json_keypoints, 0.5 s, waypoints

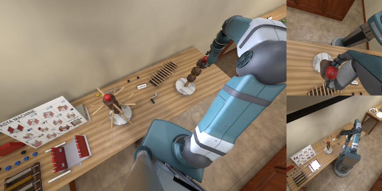R 647 45 1232, 57 18 -80, -76 -24 -60, 50, tips 15 13 124, 24 79 125, 6 78 125. Base. Camera -6 200 1736, 38 19 -90, 45 -89 0
{"arm": {"points": [577.7, 23.3, 1327.5, 673.2, 54.0, 1252.9, 620.2, 36.9, 1210.7], "thumb": [14.6, 13.5, 124.1], "index": [23.6, 78.8, 125.0], "middle": [6.4, 77.9, 124.6]}, "base": [0.0, 0.0, 0.000]}

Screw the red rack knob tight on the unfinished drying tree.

{"arm": {"points": [583.4, 11.7, 1329.7, 672.6, 57.7, 1255.2, 622.9, 32.0, 1212.9], "thumb": [15.4, 14.2, 124.2], "index": [23.6, 79.8, 124.9], "middle": [6.4, 78.9, 125.6]}}
